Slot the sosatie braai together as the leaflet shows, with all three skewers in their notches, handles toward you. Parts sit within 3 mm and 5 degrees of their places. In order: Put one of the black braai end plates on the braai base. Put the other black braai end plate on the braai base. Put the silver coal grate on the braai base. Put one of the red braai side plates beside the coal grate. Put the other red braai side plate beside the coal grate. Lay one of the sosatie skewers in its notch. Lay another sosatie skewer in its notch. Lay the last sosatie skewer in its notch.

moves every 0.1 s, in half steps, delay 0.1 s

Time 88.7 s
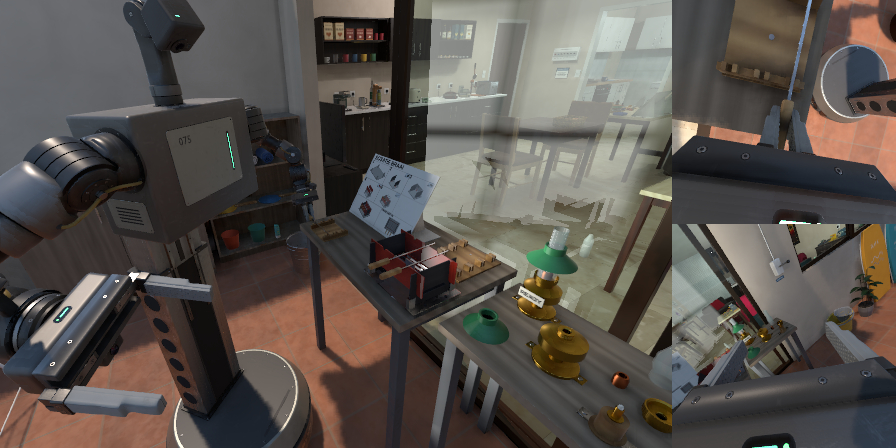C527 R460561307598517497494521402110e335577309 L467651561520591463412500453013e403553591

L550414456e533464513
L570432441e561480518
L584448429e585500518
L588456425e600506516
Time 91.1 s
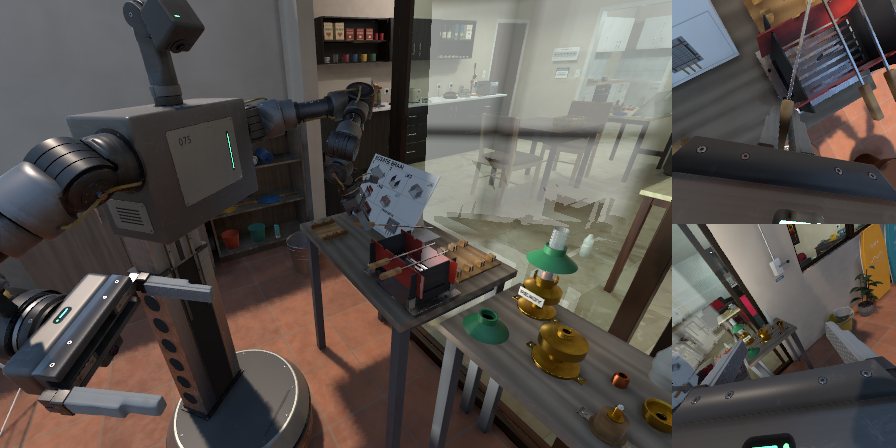C527 R460561306598517497493521402110e335577309 L523621476542590491481499402013e520527530

L503502446500458500500
L503504446500458500500
L502502448500458500500e497474375
L502504448500458500500e489474382
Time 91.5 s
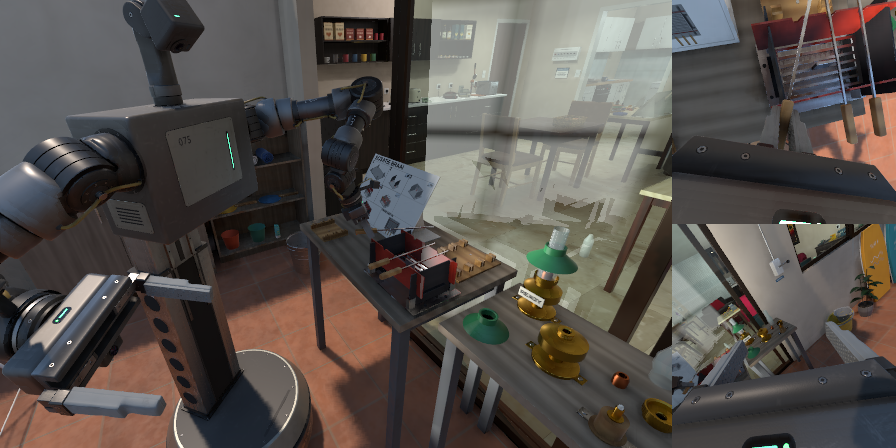C527 R459561306598517497494521402110e335577309 L524622467542591502506500400013e524522503

L502502448500458500500
L500502452500460500500e485494417
L500504457500466500500e483490427
L502508466499474498500e483490438
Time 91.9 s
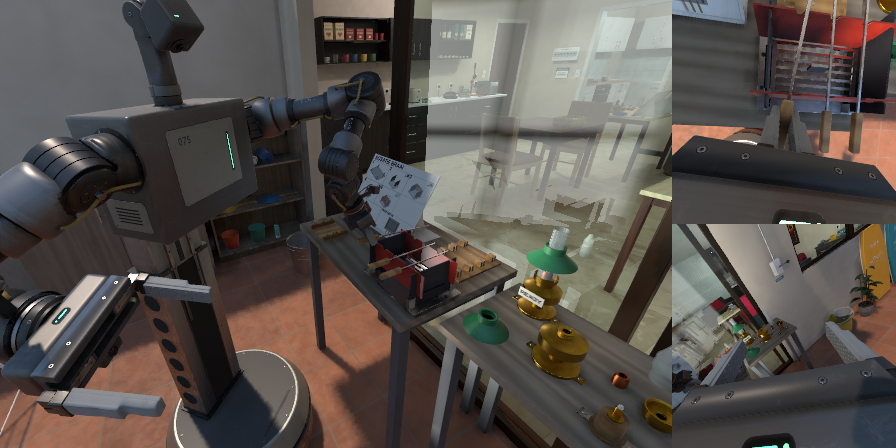C527 R459561306598517497494521402110e335577309 L524623455540590515536500407013e521519483

L500512476499482498500
L499518487500490500500
L500516494
hold
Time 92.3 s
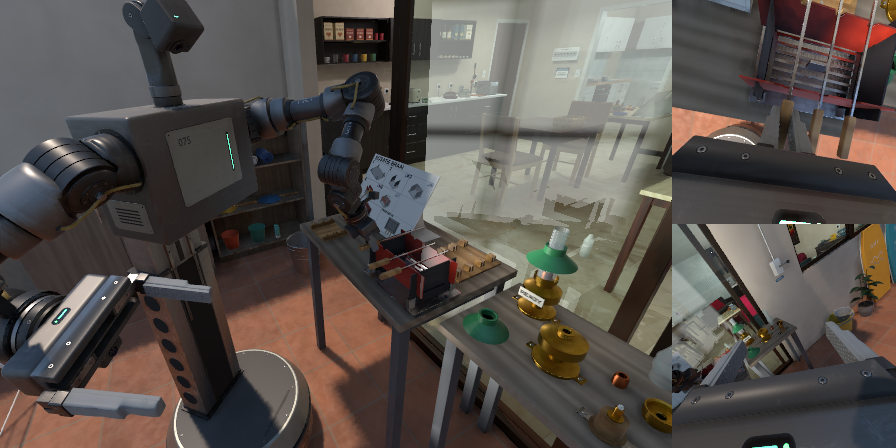C527 R459561306598517497494521402110e335577308 L524625451538590520546500411013e519519474

hold
hold
hold
hold
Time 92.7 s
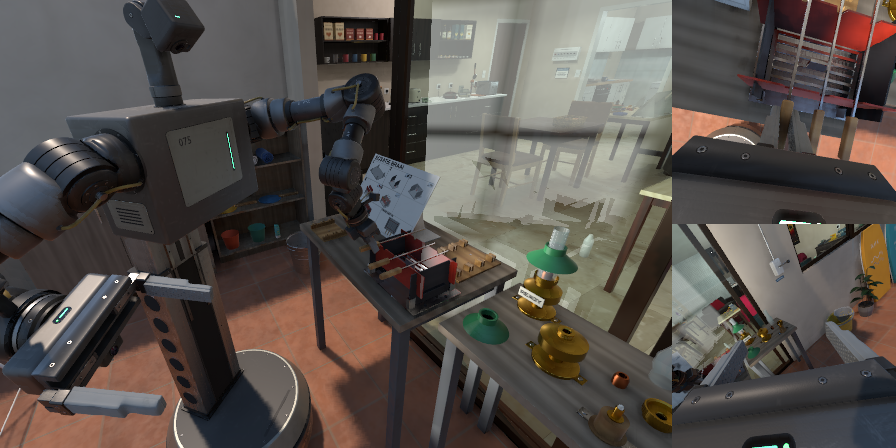C527 R459561306598517497494521402110e335577309 L524626451538590519546500411013e519520474

hold
L497512500500498500500
L497524500
L497532500
L500530500
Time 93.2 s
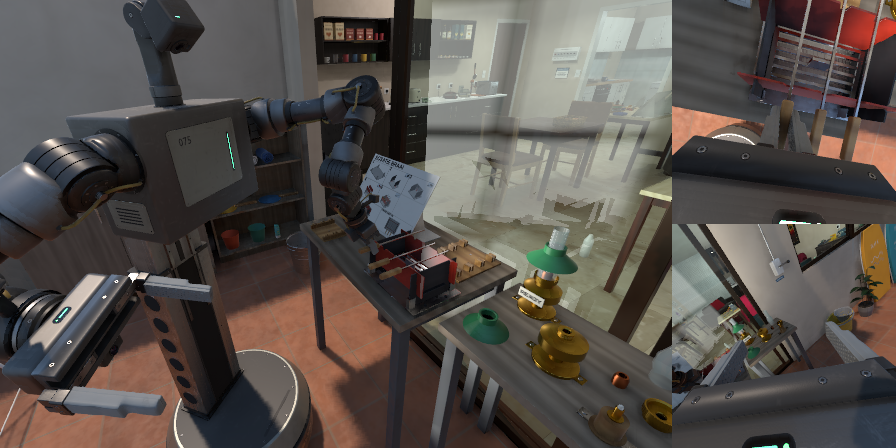C527 R459561306598517497494521402110e335577309 L524628451538591520547500412013e519522473

L498524501
L498518501
hold
hold
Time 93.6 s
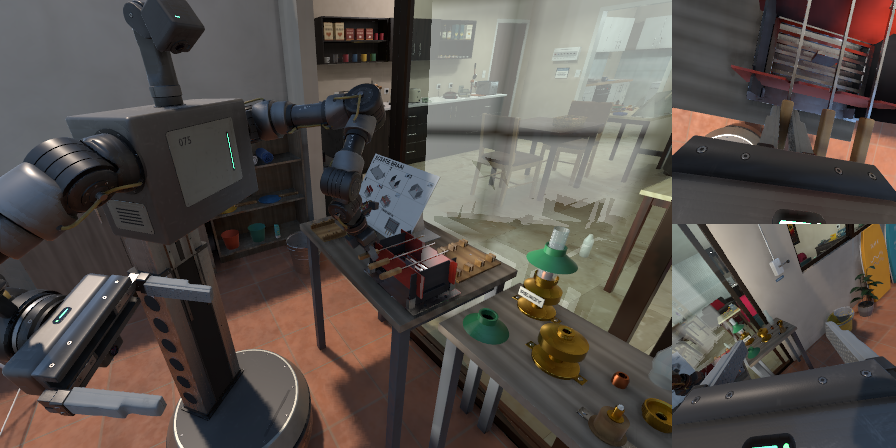C527 R460561306598517497494521402110e335577309 L524633451538591520547500412013e520526472

hold
L500500500500500500527
L500498500
L500496500
L500492500
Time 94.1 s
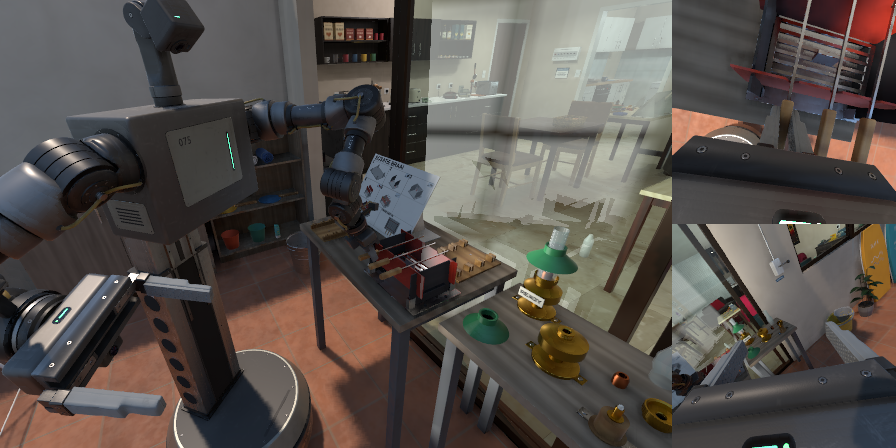C527 R459561306598517497494521402110e335577309 L524633451538590520547500412014e520527472

L500474500
L500450500
L501432492e491438505
L500430482e486436496
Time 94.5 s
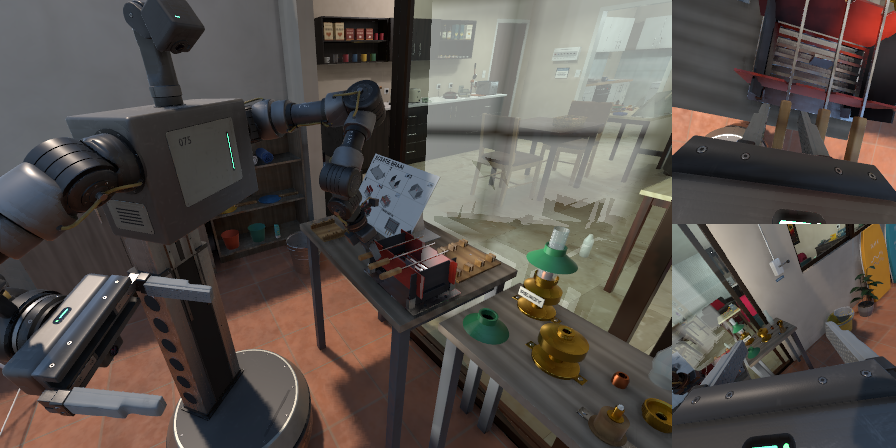C527 R460561306598517497494521402110e335577309 L524630451538590520547500412040e519523473

L502438475
L502454475
L501470480
L502482487
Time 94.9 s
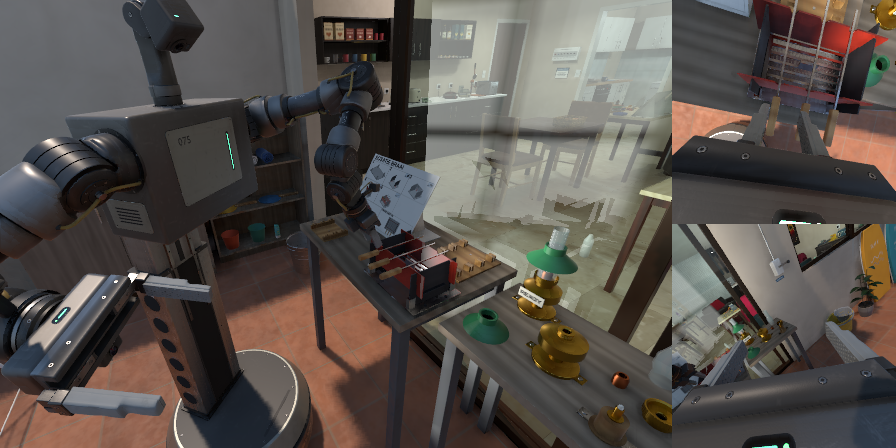C527 R459561306598517497494521402110e335577309 L524616447538590520547500412040e517512472

L500490494
L500496497
hold
hold
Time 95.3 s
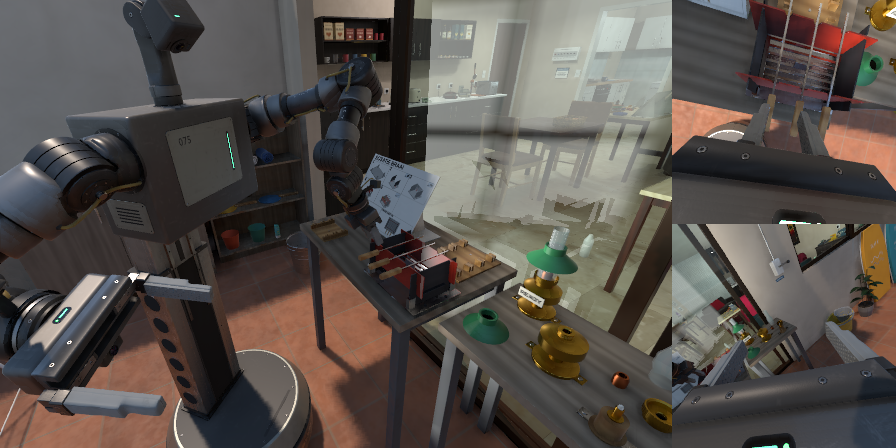C527 R459561306598517497494521402110e335577309 L524614445538590520547500412040e516510471

hold
L501476502500500500540
L500450500500500500540e484448506
L500430500500500500540e473424505
L498426501500500500540e470422508
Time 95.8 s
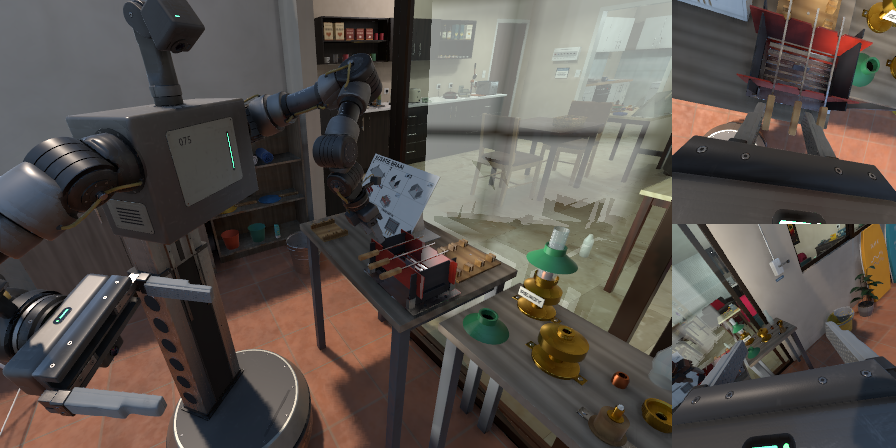C527 R460561306598517497494521402110e335577309 L524610445538590520547500412058e515506472

L498434501500500500537
L500446500
L501466502
L501478502
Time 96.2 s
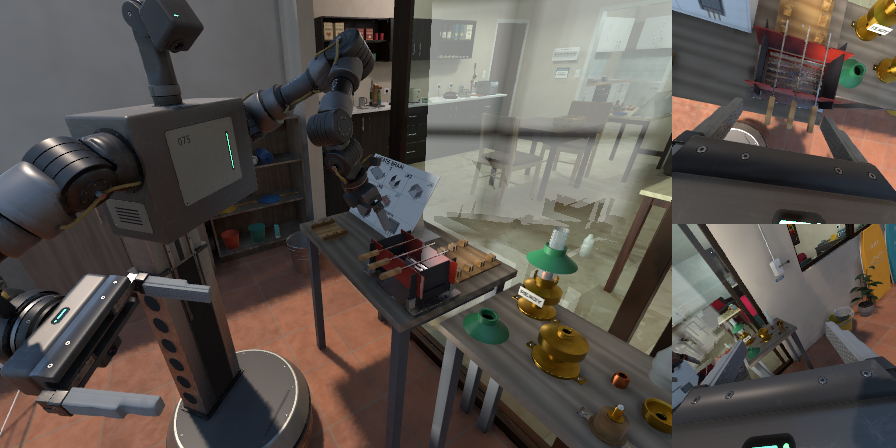C527 R459561306599517497494521402110e335577309 L524597445538590520547500412110e510494474

L500490500
hold
hold
hold
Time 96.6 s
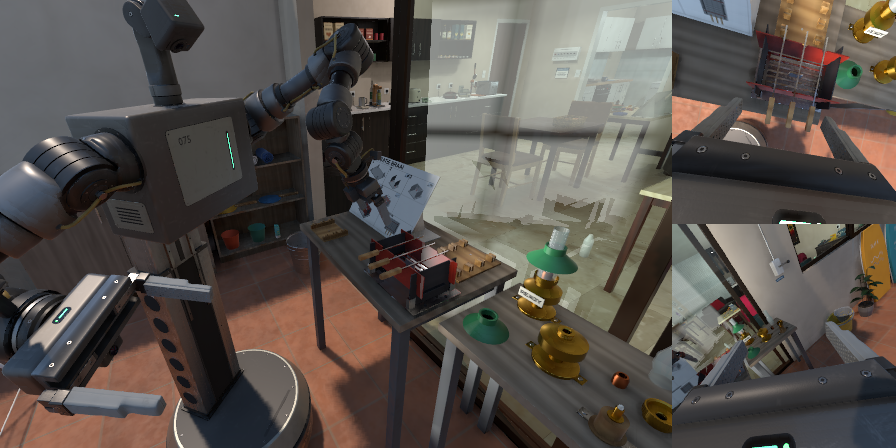C527 R459561306598517497494521402110e335577309 L524594445538590520547500412110e509492475

hold
hold
hold
hold
